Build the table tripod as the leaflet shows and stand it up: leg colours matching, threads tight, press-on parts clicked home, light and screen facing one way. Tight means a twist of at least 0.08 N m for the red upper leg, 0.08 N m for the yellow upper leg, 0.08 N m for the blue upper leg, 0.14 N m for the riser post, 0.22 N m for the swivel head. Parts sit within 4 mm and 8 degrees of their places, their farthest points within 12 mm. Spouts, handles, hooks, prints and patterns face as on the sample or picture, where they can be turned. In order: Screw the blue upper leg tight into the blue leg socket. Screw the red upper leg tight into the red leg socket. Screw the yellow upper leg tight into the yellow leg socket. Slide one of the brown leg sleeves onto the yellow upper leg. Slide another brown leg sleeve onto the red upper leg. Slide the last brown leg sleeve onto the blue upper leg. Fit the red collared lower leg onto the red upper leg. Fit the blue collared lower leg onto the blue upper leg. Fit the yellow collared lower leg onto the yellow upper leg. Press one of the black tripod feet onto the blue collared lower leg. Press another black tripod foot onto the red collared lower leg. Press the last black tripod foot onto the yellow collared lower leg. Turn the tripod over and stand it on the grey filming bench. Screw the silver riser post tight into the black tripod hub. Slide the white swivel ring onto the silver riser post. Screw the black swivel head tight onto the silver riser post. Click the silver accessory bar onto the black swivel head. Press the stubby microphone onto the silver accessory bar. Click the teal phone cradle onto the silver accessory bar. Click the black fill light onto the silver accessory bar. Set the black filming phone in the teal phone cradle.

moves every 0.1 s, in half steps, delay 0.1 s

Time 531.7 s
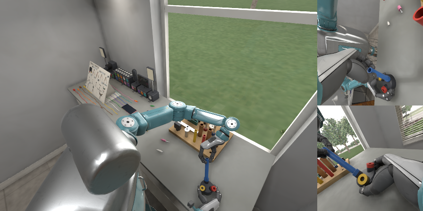C541 R551711325505536593600500495060t515508624i524584625m507583625e501673218 L552681347497588452600502497010t515465624i524440625m506440625e518639398

L502500501499562465500t500501500i500499500m500499500
L500502500501536480500t500502500i500499500
L500500500502514491500t500502500i500498500m500498500
Lt500502500i500497500m500497500
Lt500504500i500495500m500495500
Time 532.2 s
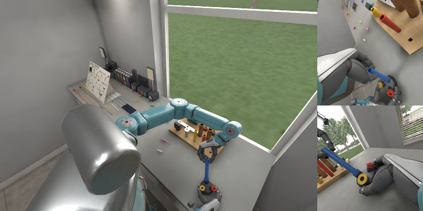C541 R551711325505536593600500495060t515508624i524584625m506583625e501673218 L552681347497588453584477451014t515468624i524439625m506439625e519635398

Lt500507500i500495500m500495500
Rt503522498 Lt500505500i500496500
Lm501498501
L500500500500490506500
L500500500500472516500
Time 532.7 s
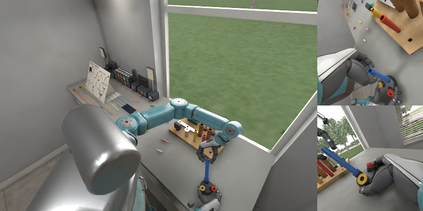C541 R551711325505536593600500495060t515508624i524584625m506582625e501673218 L552681347497588453584476450027t515474624i524433625m506433625e519635398

L500502500501448527500e497506500
L500502500503424539500
L499500502502408549500
L498500499502402552500e475514529
L500500500502402552500
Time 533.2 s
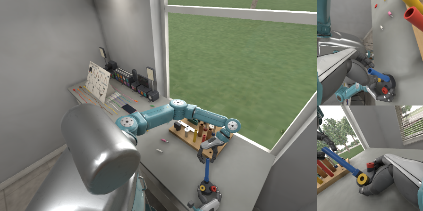C541 R551711325505536593600500495060t515508624i524584625m506582625e501673218 L552681347498588453600504503027t515474624i524432625m507432626e517637399

L499500502502402552500
L499500502504404551500e443504557
L498498499504404551500
L498498499502402552500
L497500500502402552500
